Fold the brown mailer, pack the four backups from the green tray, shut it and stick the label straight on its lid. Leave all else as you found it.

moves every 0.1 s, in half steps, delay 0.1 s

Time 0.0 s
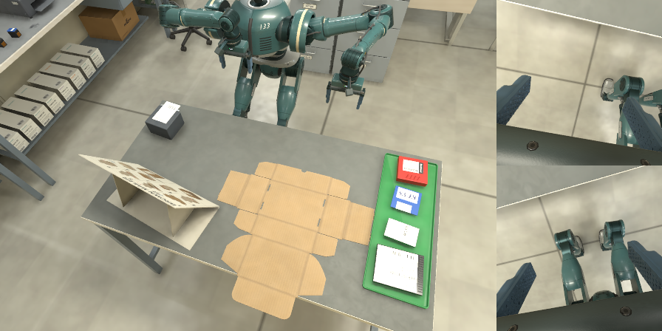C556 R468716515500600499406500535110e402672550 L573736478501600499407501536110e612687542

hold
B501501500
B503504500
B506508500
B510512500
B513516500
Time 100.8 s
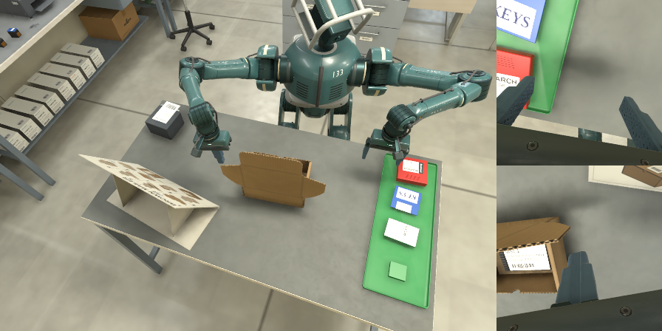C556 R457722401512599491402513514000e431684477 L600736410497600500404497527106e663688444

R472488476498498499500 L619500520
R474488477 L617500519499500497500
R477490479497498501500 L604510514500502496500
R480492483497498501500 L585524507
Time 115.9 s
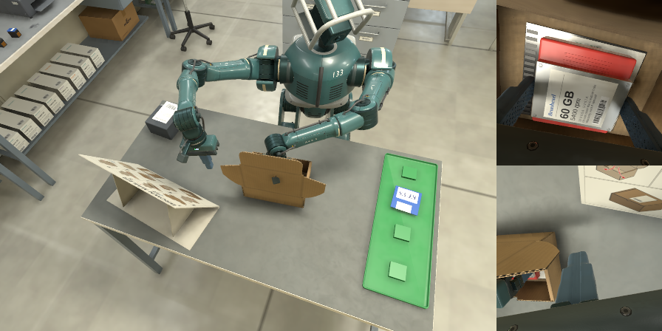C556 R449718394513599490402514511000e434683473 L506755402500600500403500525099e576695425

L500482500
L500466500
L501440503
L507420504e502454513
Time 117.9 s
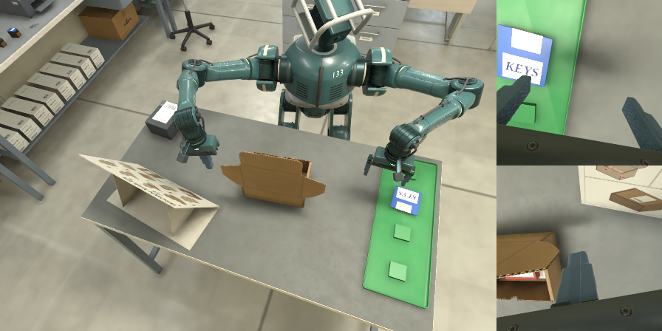C556 R449718394513599490402514511000e434683473 L595736390499600500407500538109e654688436

L612510481501504498500
L594522480500504500500
L553538483
L514546485
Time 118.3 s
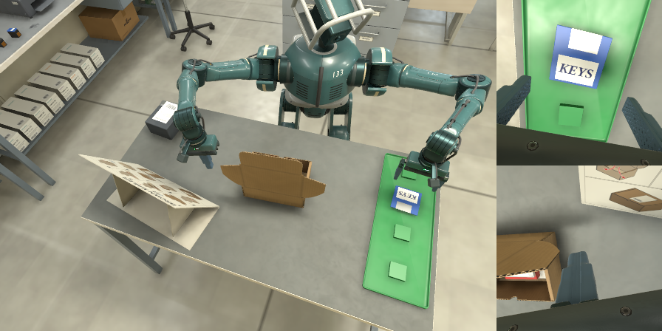C556 R449718394513599489402514511000e434683473 L620738386499600500409499541109e665693444

L496530491499500497500
L497510498
hold
hold
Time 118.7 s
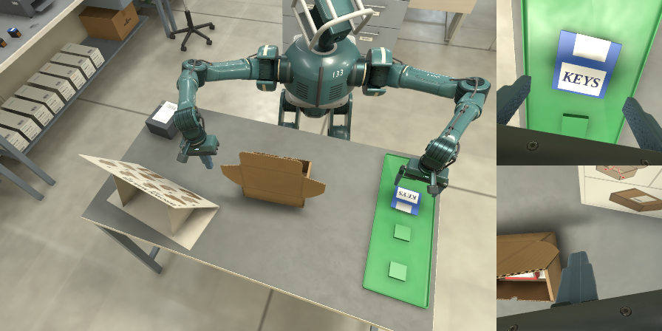C556 R449718394512599490402514511000e434683473 L621745384500600500409500541109e665695444

L494526494
L489550491
L487558490
L489554491500498500500e491510488
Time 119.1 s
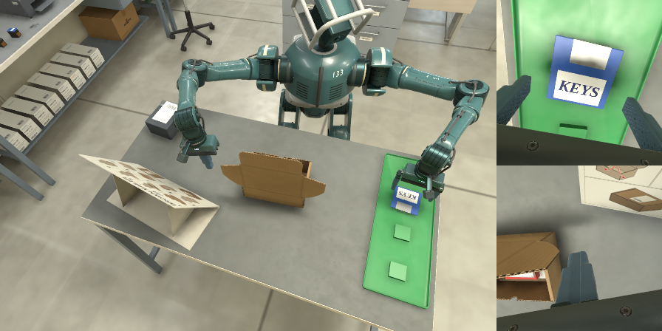C556 R449718394512599490402514511000e434683473 L620752383500600500409500541109e665697442

L494546494
L498536499
L501522503
hold
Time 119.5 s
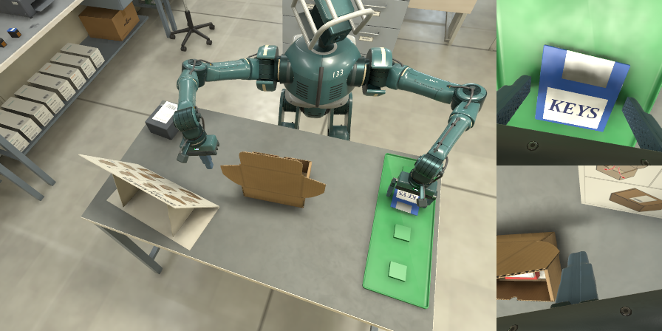C556 R449718394512599490402514511000e434683473 L619761382500600500409500540109e663700440

hold
hold
L499498497500500500474
hold
L500500500
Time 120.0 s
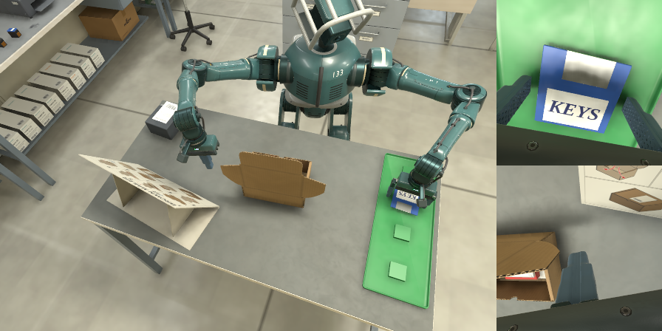C556 R449718394512599490402514511000e434683473 L619761382500600500408500540104e664700440

hold
hold
hold
hold
L500500500500500500493
L500500500500500500504
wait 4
L500476500
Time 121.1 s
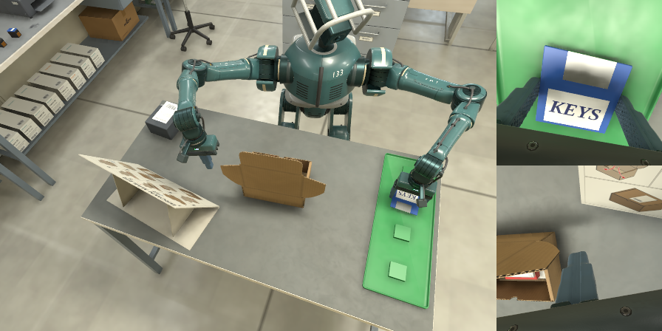C556 R449718394512599490402514511000e434683473 L619761382500600500408500540089e664700440

L497450501
L489430503
L476424504
L458422507e477464488
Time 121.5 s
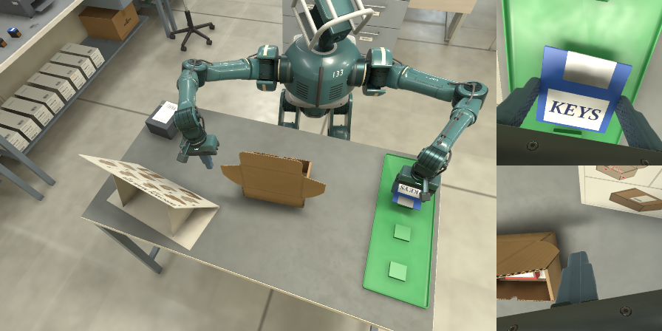C556 R449718394512599490402514511000e434683473 L618752382500600500409500540089e663697441

L437428511500498500500e468460483
L412454517500496500500e457466474
L392480521500496500500e446476465
L382494522500496500500e438480463
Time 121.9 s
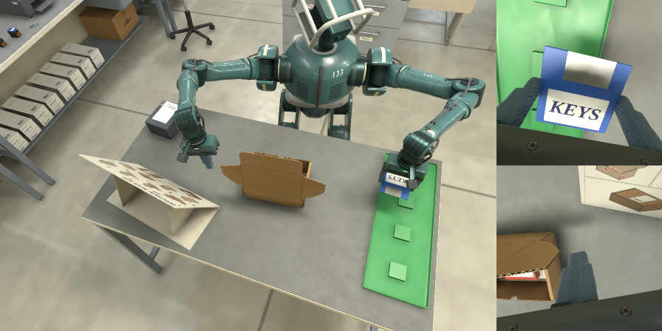C556 R449718394512599489402514511000e434682473 L604737385500600500408500539089e656689437

L381498524501496503500e431480463
L382498525501494503500e427482465
L383498523499494502500e419484467
L382498522499496502500e413486471
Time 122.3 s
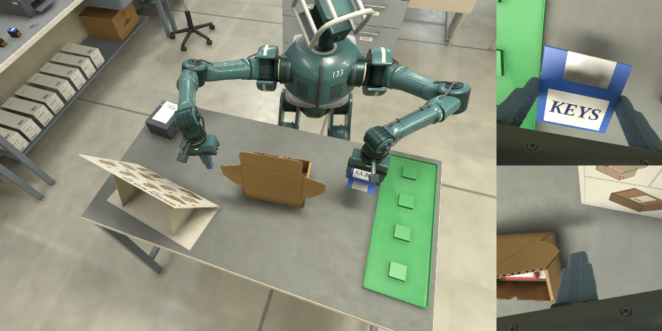C556 R449718394512599490402514511000e434682473 L575736390500600500406500535089e641685429

L382498522499496502500e408488475
L383498523500494500500e404490482
L382498525500494500500e400492488
L382498525499496502500e398496495
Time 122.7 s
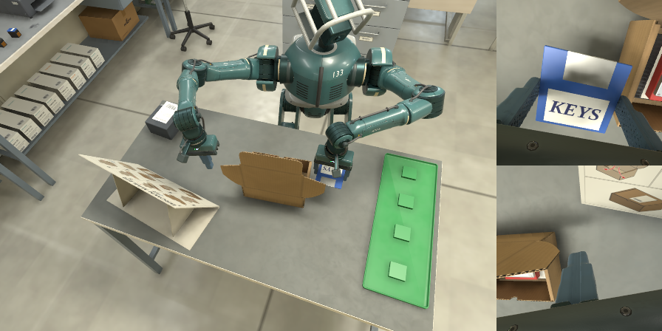C556 R449718394512599490402514511000e434683473 L549736395501600500405501531089e620682423

L383498523499496502500e394500501
L383498523499494502500e392504509
L385500524499494502500e390508515
L394506520499496502500e396514521
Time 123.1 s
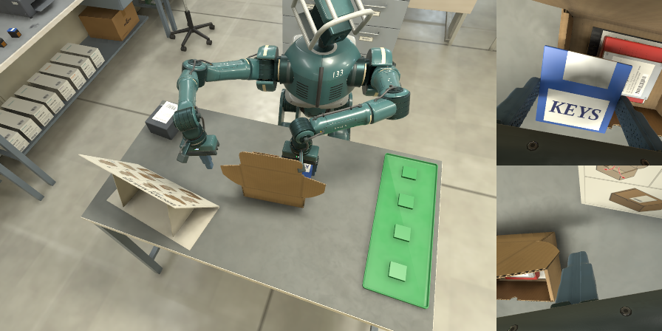C556 R449718394512599490402514511000e434683473 L523735400500600500404501527089e596682423

L409518515499496502500e408522524
L443542505e443530513
L475562494e476534497
L495560490e494528491
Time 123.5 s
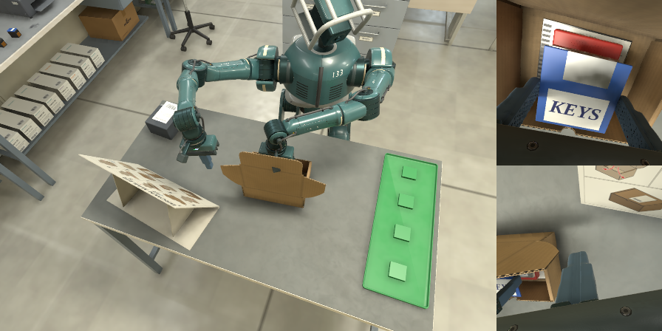C556 R449718394513599490402514511000e434683473 L506742403500600500403500525089e576687428

L500550493
L499538497
L501528498
L502516501
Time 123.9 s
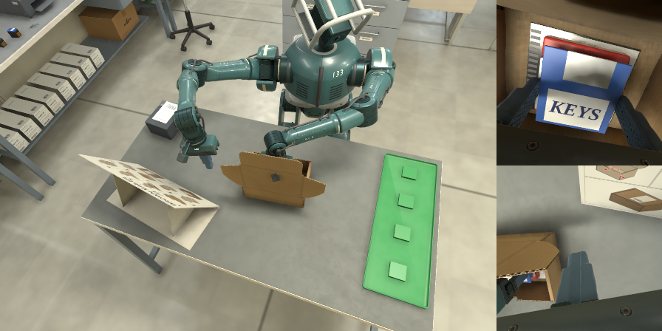C556 R449718394512599490402514511000e434683473 L505751402500600500403500525089e576692426

hold
hold
L501502498501500498521
L501498498
